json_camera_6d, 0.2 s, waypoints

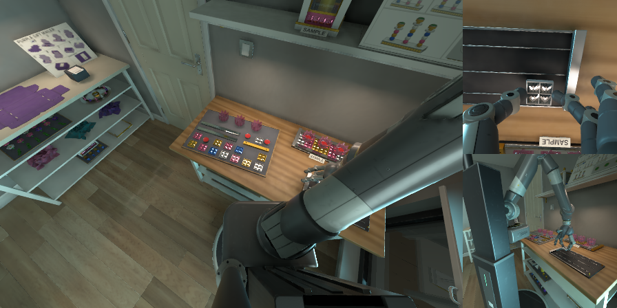R 480 154 801, 0 53 85, -87 -42 26, 42, tips 0 -34 176, 30 95 177, 0 31 178, -30 95 177. Camera 824, 0 -53 -85
{"arm": {"position": [0.480, 0.154, 0.801], "rotation": [-0.494, 0.738, -0.460, -0.869, -0.418, 0.263], "gripper": 0.042, "thumb": [0.000, -0.034, 0.176], "index": [0.030, 0.095, 0.177], "middle": [0.000, 0.031, 0.178], "ring": [-0.030, 0.095, 0.177]}}

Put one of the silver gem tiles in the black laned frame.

{"arm": {"position": [0.481, 0.158, 0.804], "rotation": [-0.494, 0.738, -0.460, -0.869, -0.416, 0.268], "gripper": 0.027, "thumb": [0.000, -0.022, 0.173], "index": [0.030, 0.095, 0.177], "middle": [0.000, 0.014, 0.173], "ring": [-0.030, 0.095, 0.177]}}
